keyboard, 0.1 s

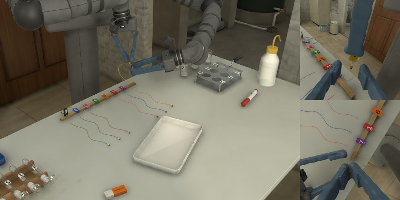R -70 626 1329, 15 99 -2, -98 15 13, 0. L -50 670 1328, -96 28 -3, -4 0 100, 35. Camera 753, 1 52 85, 100 -2 0

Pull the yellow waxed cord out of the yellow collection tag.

R> x1 L> x35
